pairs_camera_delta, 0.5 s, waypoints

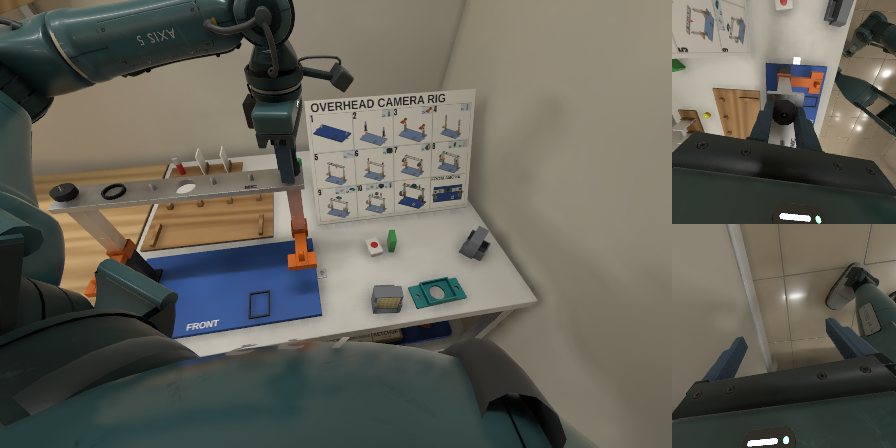R 366 696 585, 1 66 75, -97 20 -16, 110. L -76 -91 445, 0 66 75, -2 75 -66, 29. Base. Head 26 49. Camera 1329, 0 -66 -75

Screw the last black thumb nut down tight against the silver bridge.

R: position x=+0 y=+0 z=+0 rotation rx=+0.0 ry=+0.0 rz=+0.1 | L: position x=+1 y=+1 z=+1 rotation rx=-0.5 ry=+41.0 rz=+46.5 grip=-29 | base forward=+0 left=+0 turn_left=+0.0
